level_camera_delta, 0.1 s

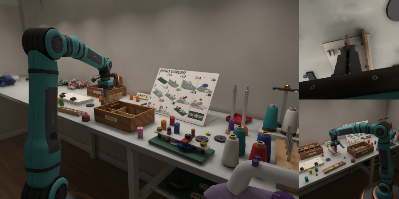R -297 349 1325, 0 100 0, -79 0 61, 4. Base. Camera 1220, 0 26 96, 100 1 0

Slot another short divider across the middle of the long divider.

R516455458500500500496 B500500500
